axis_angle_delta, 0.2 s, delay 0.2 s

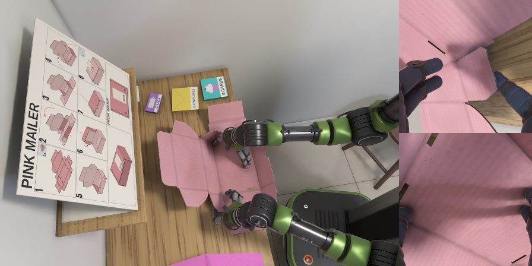R 581 -180 836, 4 8 -100, -85 52 1, 126, tips 0 -75 145, 12 76 146, -12 74 146. L 598 23 866, 30 -49 -82, 60 76 -24, 54, tips 0 37 146, 12 -34 146, -12 -35 146. Base. Camera 603 267 1966, 9 -42 -90, -99 -10 -5

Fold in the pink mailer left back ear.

right position: -0.1 0.1 -0.9; rotation: 0.89 0.43 -0.16 0.4; thumb: 0.0 0.0 0.1; index: 0.0 -0.7 0.2; middle: 0.0 0.0 0.0
left position: -1.8 -3.4 3.3; rotation: -0.46 0.53 0.71 14.8; gripper: 5.4; thumb: 0.0 0.0 0.0; index: 0.0 0.0 0.0; middle: 0.0 0.0 0.0
base: 0.0 0.0 0.0
